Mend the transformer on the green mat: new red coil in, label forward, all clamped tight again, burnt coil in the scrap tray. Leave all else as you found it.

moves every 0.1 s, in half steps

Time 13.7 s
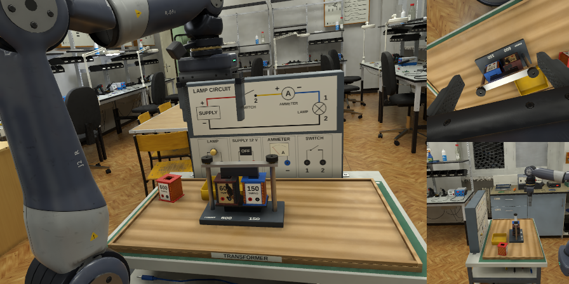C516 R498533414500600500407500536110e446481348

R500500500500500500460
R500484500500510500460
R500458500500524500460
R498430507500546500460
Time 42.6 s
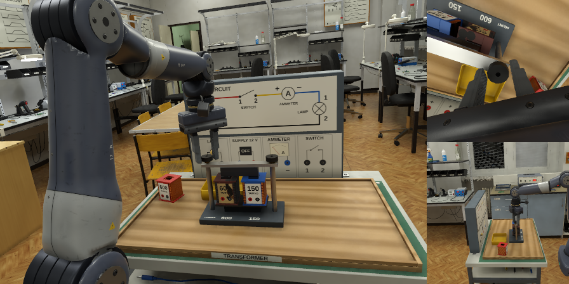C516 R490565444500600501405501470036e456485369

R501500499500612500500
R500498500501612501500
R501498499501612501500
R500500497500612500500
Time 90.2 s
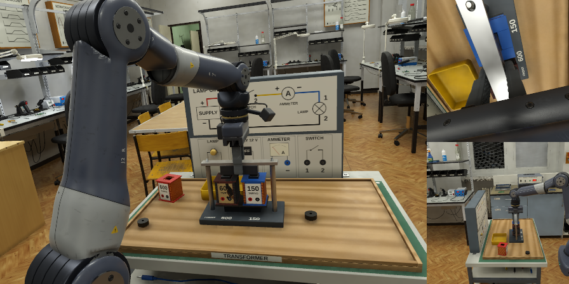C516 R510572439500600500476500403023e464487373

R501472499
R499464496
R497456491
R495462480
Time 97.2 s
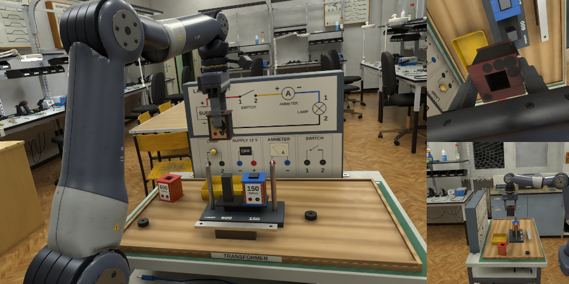C516 R501544454500600501477501403058e461488376

R497554578
R498572571
R498584562
R499590554
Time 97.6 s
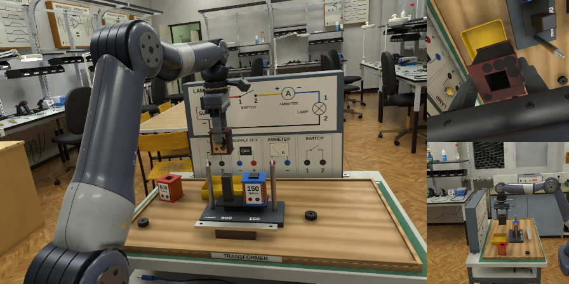C516 R500561469500600501477501403058e465495390

R498592544
R498592532
R498578518
R500554508
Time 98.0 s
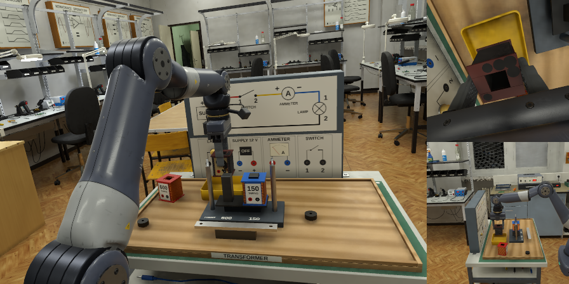C516 R500580476500600501476501403058e467501399

R500524500
R499506499
hold
hold
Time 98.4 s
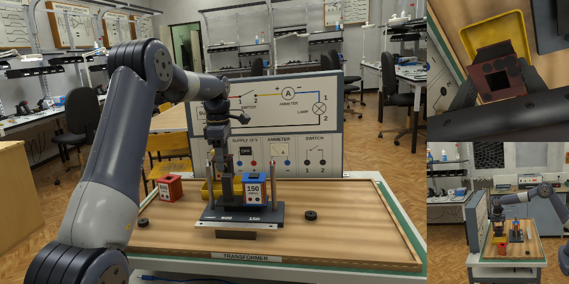C516 R500582476500600501476501403058e468502399

R499516496
R499534493
R499544493
R499540496
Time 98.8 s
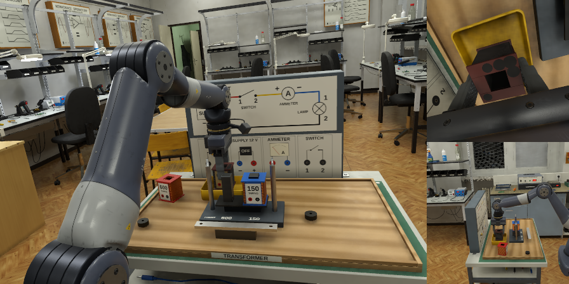C516 R500590475500600501476501403058e468502400

R499530499
R499516499
R500504497
hold
hold
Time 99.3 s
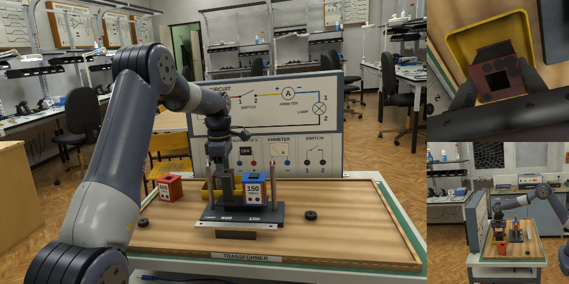C516 R500594475500600501476501403058e469504402

hold
R500498497500500500517
hold
hold
hold
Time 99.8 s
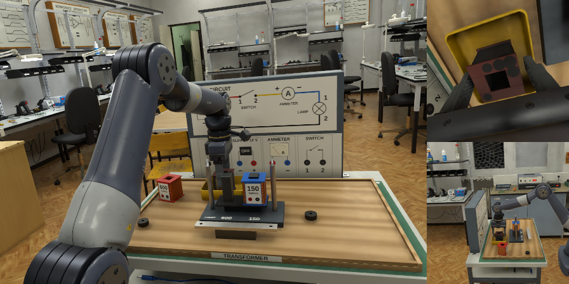C516 R500593475500600501476501403075e469504402

R500486500
R500462500
R492442497500502500500
R477434497500506500500
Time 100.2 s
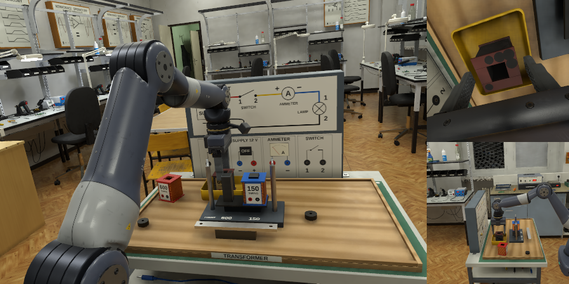C516 R499586475500600501476501403075e468502400

R452440499500512500507
R421454501500516500500
R400472502500518500500
R394486502500520500500
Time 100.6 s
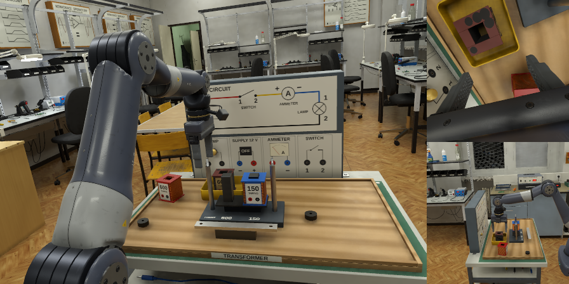C516 R483577476501600501465501406082e460497396

R395500500500522500500
R397512502500520503500
R414520502500516503500
R442526500500510500500
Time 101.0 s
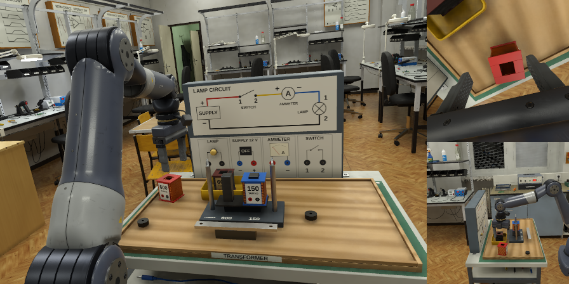C516 R462579476500600501452501412082e452496395

R469522499500506500500
R487512498
hold
hold
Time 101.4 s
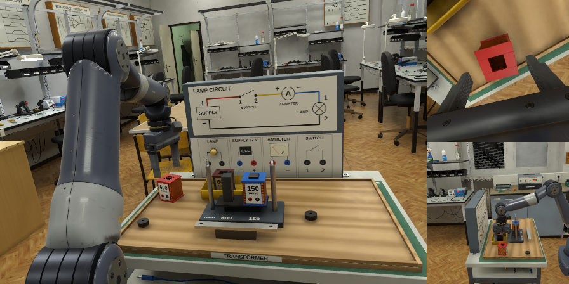C516 R457582476500600500450501414082e450496396

hold
hold
hold
R503496497
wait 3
R500516497500500500496
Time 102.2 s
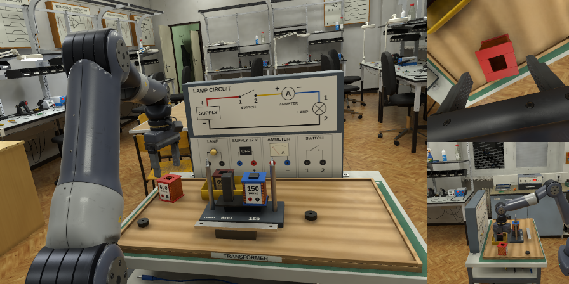C516 R458582476500600501450501414082e450496396

R500534497
R500546497500502500500
R500548497
R501538499
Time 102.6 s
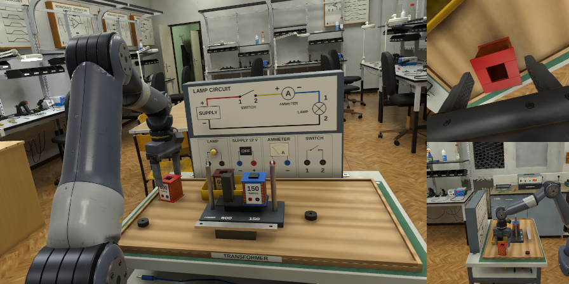C516 R457591476500600500449500414078e450498399

R501524499
R501510499
hold
hold
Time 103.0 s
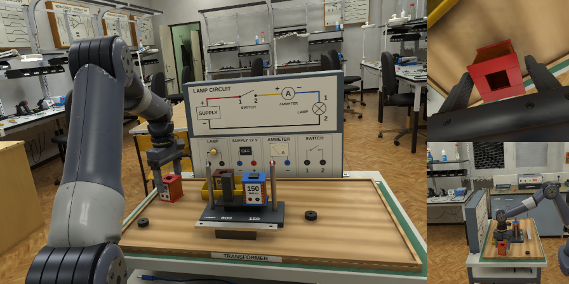C516 R458594476500600500449501414078e450499400

R500498497501500501475
hold
hold
hold
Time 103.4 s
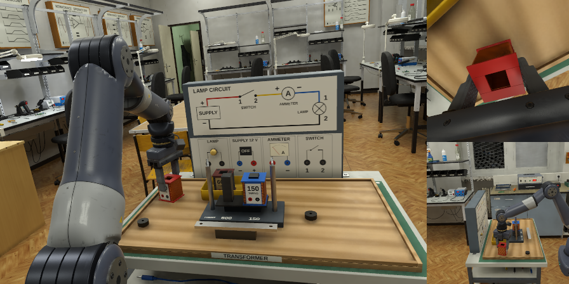C516 R458594476500600501449501414058e451498400

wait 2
R500496497
R502480496500498500500
R507460493
R519432485501496499500
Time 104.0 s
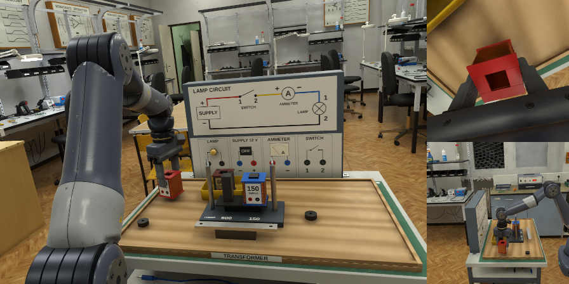C516 R459589475500600501450500413058e451497398

R529414475501494499500
R536408468500494500500
R542410466500492500500
R545410463500490500500
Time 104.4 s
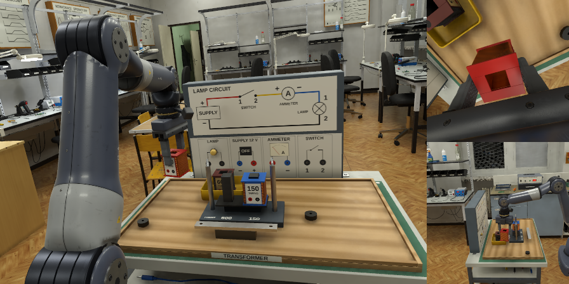C516 R467570469500600501455501411058e452492388

R546414462500490500500
R549418459500492500500
R552418456500492500500
R553424455500490500500
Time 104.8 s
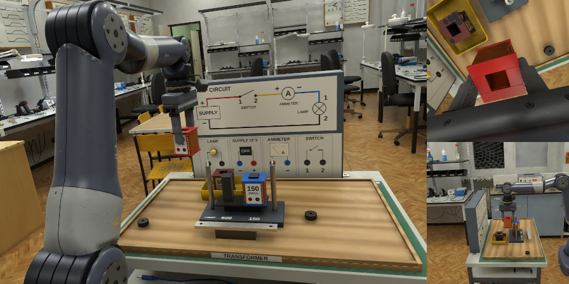C516 R477552460500600501461501408058e454488379

R558428453500490500500
R562436449499490499500
R566446445499490499500
R565472446500492500500
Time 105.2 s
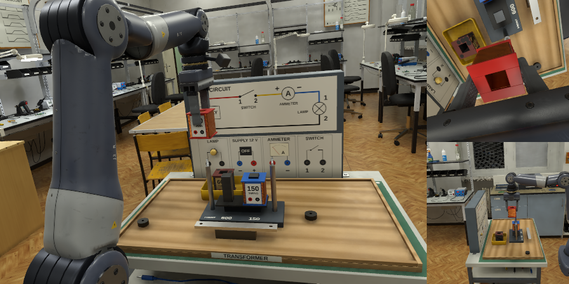C516 R491540450500600501469501405058e456486372

R562500449500492500500
R549538459500492500500
R538568470500492500500
R522586482499494499500
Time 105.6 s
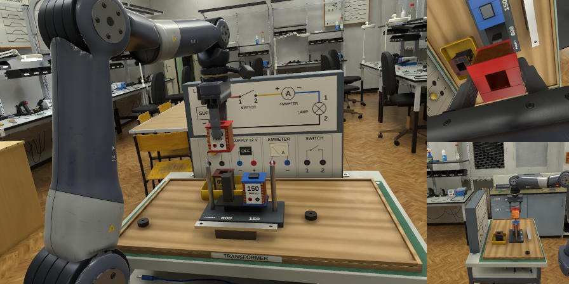C516 R501550442500600501474501403058e458485368

R512584489499494499500
R503566494
R500540497
R499516499
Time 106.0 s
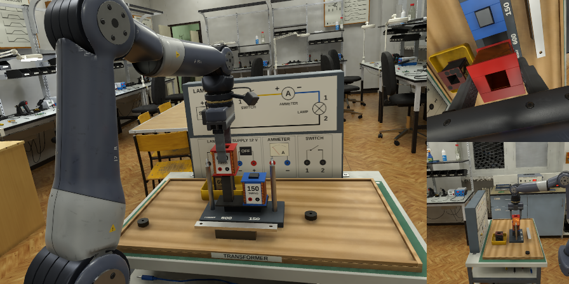C516 R502564441500600501476501403058e459485370

hold
R501498499
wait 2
R499496499
hold
R497496497
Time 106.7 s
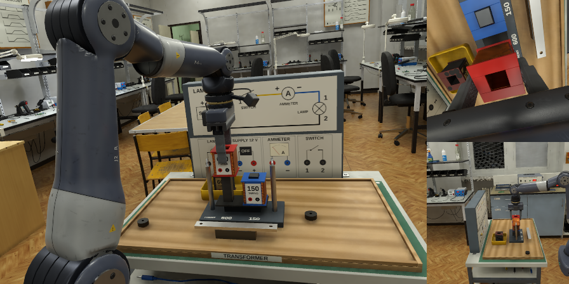C516 R502564441500600501476501403058e459486370

hold
R499498499
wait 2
R500500500
R500504500
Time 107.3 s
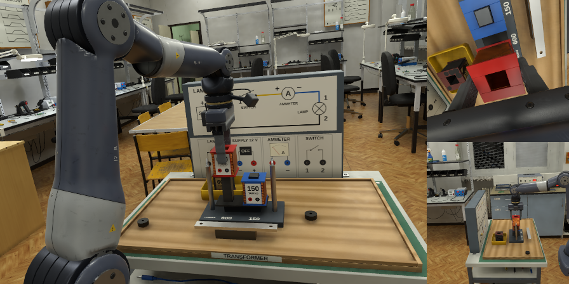C516 R502564441500600501476501403058e459486370

R500508500
R501510499
R500516497
R499524499
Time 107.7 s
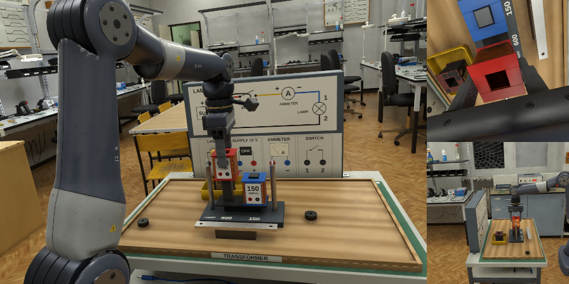C516 R502567441500600501476501403058e460486371

R499538499
R499548499
R501552499
R501550499
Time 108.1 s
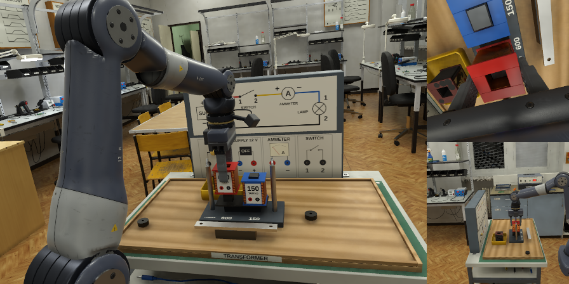C516 R502577441500600501476501403058e461487373

R500538497
R499520499
R499508499
hold
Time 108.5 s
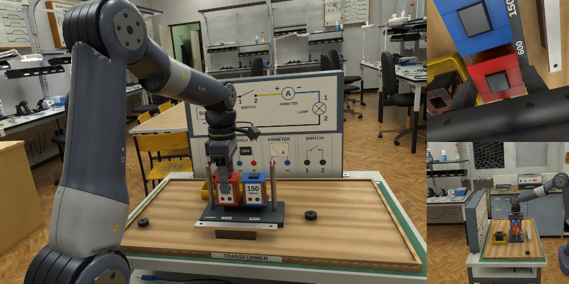C516 R502583441500600501476501403058e462488375

hold
R500498500
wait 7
R500500497500500500517
hold
hold
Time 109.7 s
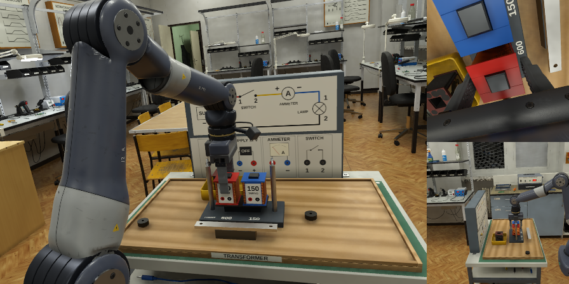C516 R502583441500600500476500403070e462488375

R500498500
R500494500
R500478497
R500456494
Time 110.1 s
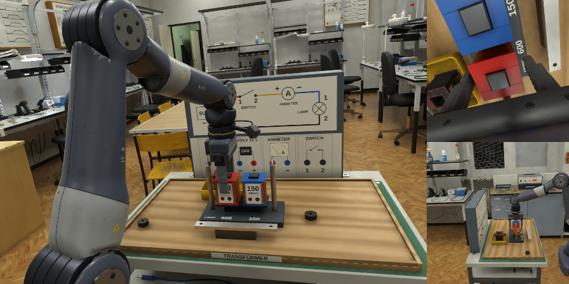C516 R502581441500600500476500403075e462487375

R500434492
R500424480500500500473
R504432458
R507450435
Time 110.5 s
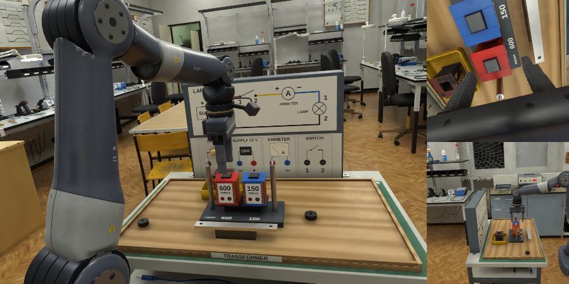C516 R502567437500600501476501403063e458485367

R506480422
R506512420
R506546431
R506568445
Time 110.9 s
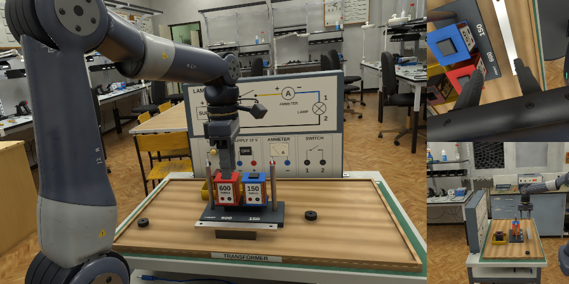C516 R504569421500600501476501403048e454482357

R504582463
R502582479500498500500
R500568489
R500546494
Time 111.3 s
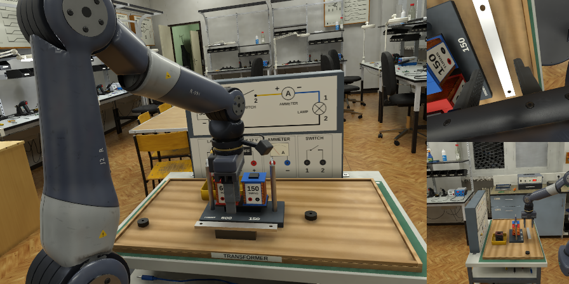C516 R504585415500600501477501403048e456483360

R499522499
hold
hold
hold
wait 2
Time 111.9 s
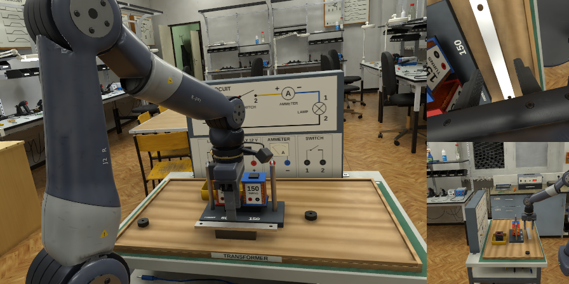C516 R504588415500600501477501403048e457483361

R503500500
hold
hold
R501502499500500500496
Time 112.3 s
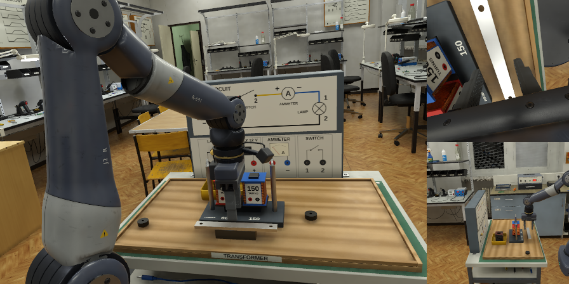C516 R504588415500600501477501403047e458483361

R514514495
R526530492500502500500
R521548493
R510558496
